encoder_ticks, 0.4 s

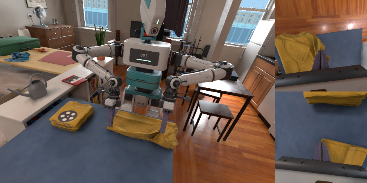R joints 94 27 -109 103 71 -69 -8, 501 -91 847, 30 0 -95, -95 -1 -30, 4. L joints 100 49 -105 110 77 -73 -25, 511 213 914, 31 1 -95, 95 2 31, 2. Torso joints 347. Base. Camera 1049 172 1442, -84 -18 -51, -26 96 9
3119,2350,803,3223,2861,1266,1954,4,3187,2600,857,3303,2925,1218,1768,2,347,0,0,2048

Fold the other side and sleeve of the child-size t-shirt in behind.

3123,2364,792,3277,2804,1266,2009,1,3206,2635,836,3389,2881,1227,1824,0,347,0,0,2048
